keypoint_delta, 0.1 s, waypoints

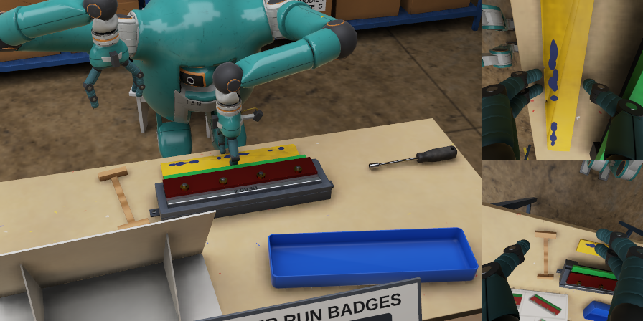R -303 835 1278, 1 100 0, 86 -1 51, 90, tips 0 -54 145, 12 53 146, -12 53 146. L -34 1004 1251, 0 100 1, 23 1 -97, 55, tips 0 37 145, 12 -35 146, -12 -35 146. Base. Camera 1021, 0 63 78, 100 1 0

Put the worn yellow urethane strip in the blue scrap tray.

R501499499504501503496501498t500500500i500500500m500500500 L500501500496500520505501481t500495500i500504500m500506500
